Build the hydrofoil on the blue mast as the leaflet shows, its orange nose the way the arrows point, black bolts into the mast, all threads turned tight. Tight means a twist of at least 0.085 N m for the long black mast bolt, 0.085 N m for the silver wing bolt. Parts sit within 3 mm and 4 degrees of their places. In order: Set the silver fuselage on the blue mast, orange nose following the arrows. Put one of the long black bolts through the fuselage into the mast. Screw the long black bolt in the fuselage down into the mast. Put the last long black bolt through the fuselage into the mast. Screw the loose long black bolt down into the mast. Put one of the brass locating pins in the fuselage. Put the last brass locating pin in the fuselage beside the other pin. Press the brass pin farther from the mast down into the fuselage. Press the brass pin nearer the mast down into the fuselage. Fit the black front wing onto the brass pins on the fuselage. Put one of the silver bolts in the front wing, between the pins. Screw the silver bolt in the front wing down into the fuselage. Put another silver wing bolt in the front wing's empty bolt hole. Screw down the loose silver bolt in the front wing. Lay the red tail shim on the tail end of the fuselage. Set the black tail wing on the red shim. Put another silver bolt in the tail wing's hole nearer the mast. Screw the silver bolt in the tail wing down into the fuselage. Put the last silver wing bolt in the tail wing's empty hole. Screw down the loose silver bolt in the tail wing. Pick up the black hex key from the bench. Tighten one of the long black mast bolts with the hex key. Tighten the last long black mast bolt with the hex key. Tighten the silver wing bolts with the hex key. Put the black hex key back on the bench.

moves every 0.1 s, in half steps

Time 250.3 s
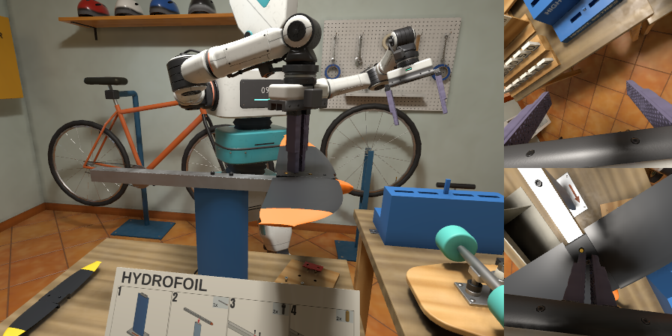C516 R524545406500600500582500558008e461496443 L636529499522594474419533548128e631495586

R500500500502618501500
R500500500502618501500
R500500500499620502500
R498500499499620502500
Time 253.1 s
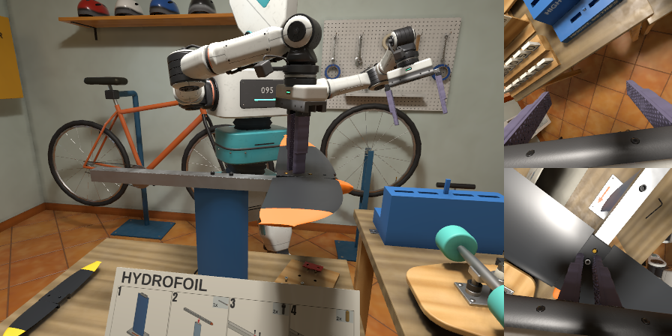C516 R524545406500600501456500590016e461494443 L636529499522594474419533548128e631495586

R500502500500380500500
R500502500500380500500
R500500500501380498500
R500500500501382498500
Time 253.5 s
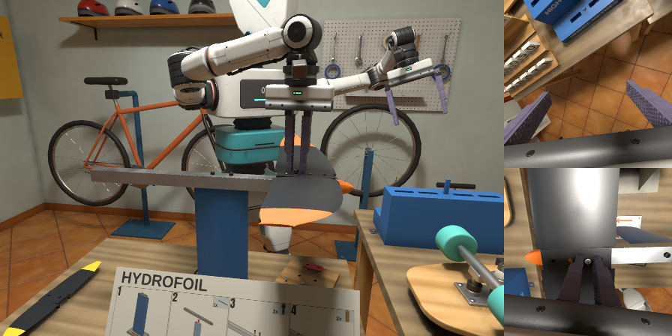C516 R524545406500600501402500522016e461495443 L636529499522594474419533548128e631495586

R500500500498382499500
R500500500498380499500
R500500500500380500500
R500500500500380500500
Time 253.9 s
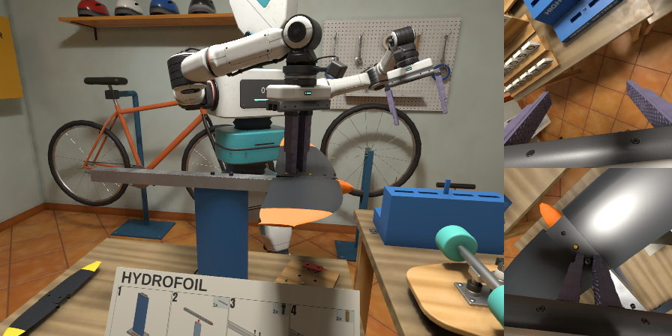C516 R524546406500600501422500437016e461495443 L636529499522594474419533548128e631495586

R500500500501380498500
R500500500501380498500
R500500500500380500500
R500500500500380500500
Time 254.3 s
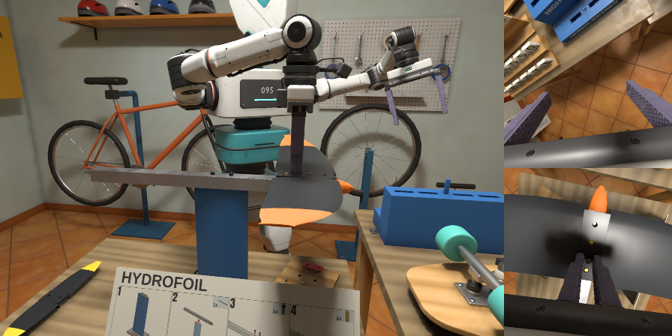C516 R524545406500600501501501400016e461496443 L636529499522594474419533548128e631495586

R500500500500382500500
R500500500501382498500
R500500500501380498500
R500500500500380500500
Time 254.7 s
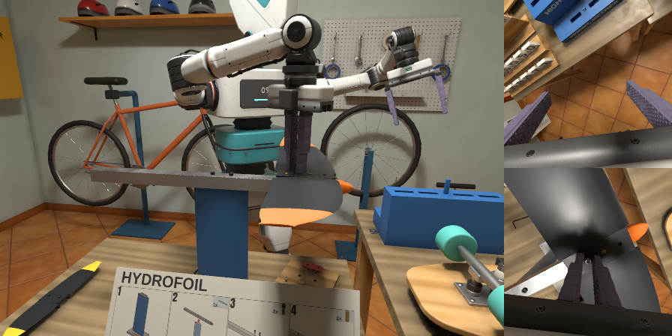C516 R524545406500600501578500438016e461496443 L636529499522594474419533548128e631495586

R500500500498380499500
R500500500498380499500
R498500499500380500500
R500500500500380500484
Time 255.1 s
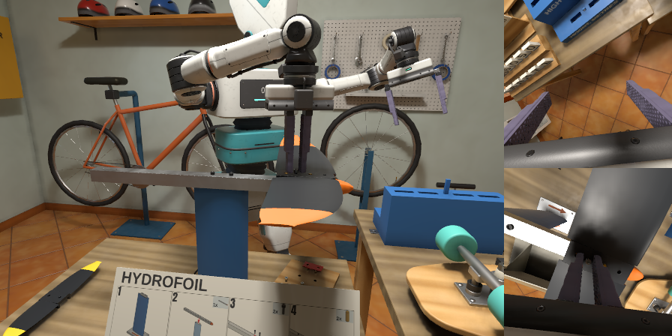C516 R524545406500600501597500522016e461497443 L636529499522594474419533548128e631495586

R502500501500380500500
R500500500500390500500
R500500500500430500500
hold
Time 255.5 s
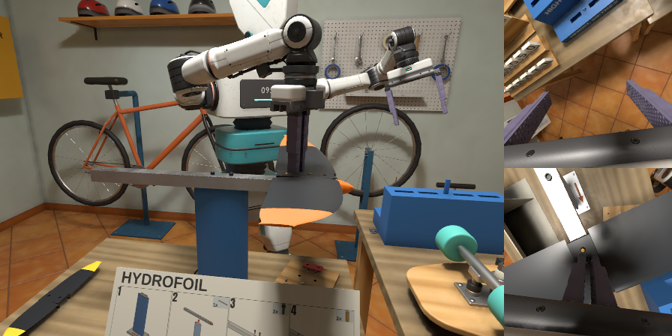C516 R524545406500600501565499576009e462497443 L636529499522594474419533548128e631495586

hold
hold
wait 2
R500500500500548500500
R500500500500598500500
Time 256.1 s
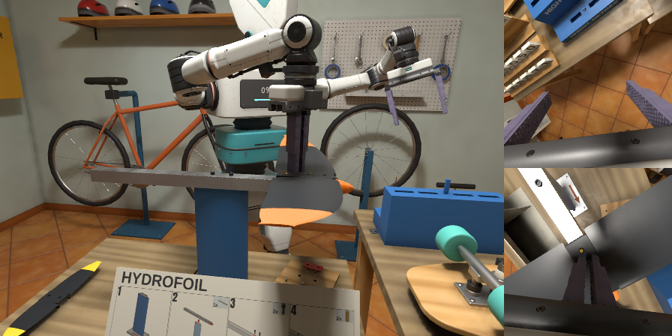C516 R524545406500600501581499558008e462497443 L636529499522594474419533548128e631495586

R500500500500618500500e496490501
R500500500500620500500
R500500500499620502500
R498500499501620502500
